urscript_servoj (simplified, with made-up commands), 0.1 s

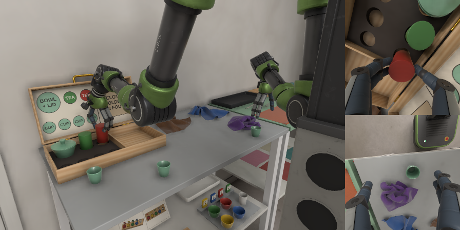R joints 33 -16 131 -32 -90 -130, 299 -431 973, 0 0 -100, 0 100 0, 126, tips 0 -75 146, 12 74 147, -12 74 147. L joints -4 23 79 -19 -67 -150, 672 215 944, 1 0 -100, 91 42 1, 43, tips 0 30 145, 12 -29 147, -12 -31 147. Torso joints 718. Base. Camera -204 505 1290, 75 -58 -32, -62 -79 -1
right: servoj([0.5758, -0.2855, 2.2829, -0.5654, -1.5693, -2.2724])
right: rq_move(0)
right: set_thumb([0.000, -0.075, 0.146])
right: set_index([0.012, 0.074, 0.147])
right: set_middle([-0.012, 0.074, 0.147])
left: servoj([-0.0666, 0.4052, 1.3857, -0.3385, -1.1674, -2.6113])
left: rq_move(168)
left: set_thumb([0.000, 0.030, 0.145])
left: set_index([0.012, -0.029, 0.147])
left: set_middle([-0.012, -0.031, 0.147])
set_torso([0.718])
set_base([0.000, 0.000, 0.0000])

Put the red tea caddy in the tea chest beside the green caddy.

left: servoj([-0.0668, 0.4034, 1.3713, -0.3410, -1.1517, -2.6051])
left: rq_move(197)
left: set_thumb([0.000, 0.017, 0.142])
left: set_index([0.012, -0.020, 0.144])
left: set_middle([-0.012, -0.019, 0.144])
set_base([0.000, 0.000, 0.0004])
